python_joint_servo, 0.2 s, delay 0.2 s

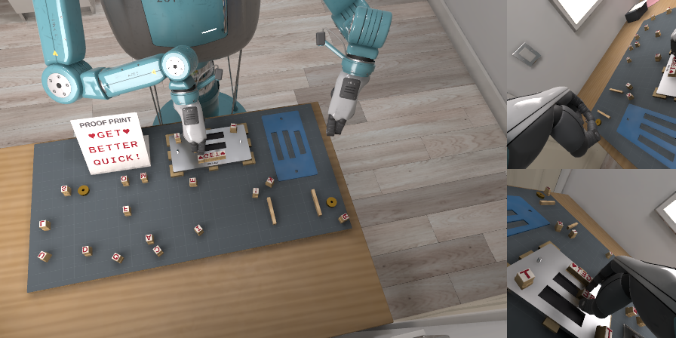R joints 40 16 -69 118 1 -103 73, 400 -27 49, 0 0 -100, 100 -5 0, 9, tips 16 30 124, 16 62 125, 7 45 63. L joints 33 37 -7 120 49 -95 5, 482 270 185, 0 0 -100, -91 42 0, 0, tips 17 -42 106, 19 -54 107, 7 -44 68. Torso joints 295. Base. Camera 868 -30 876, -41 14 -90, 22 97 5
right.servo_j([0.697, 0.284, -1.207, 2.059, 0.016, -1.792, 1.270])
right.gripper.move(0.009)
right.move_thumb(0.016, 0.030, 0.124)
right.move_index(0.016, 0.062, 0.125)
right.move_middle(0.007, 0.045, 0.063)
left.servo_j([0.568, 0.653, -0.116, 2.103, 0.862, -1.663, 0.082])
left.gripper.move(0.000)
left.move_thumb(0.017, -0.042, 0.106)
left.move_index(0.019, -0.054, 0.107)
left.move_middle(0.007, -0.044, 0.068)
torso.move(0.295)
base.move(0.000, 0.000, 0.000)

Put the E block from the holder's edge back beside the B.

right.servo_j([0.715, 0.280, -1.179, 2.113, 0.040, -1.856, 1.250])
right.gripper.move(0.010)
right.move_index(0.016, 0.066, 0.126)
left.move_thumb(0.018, -0.043, 0.106)
left.move_index(0.019, -0.052, 0.106)
left.move_middle(0.006, -0.044, 0.067)
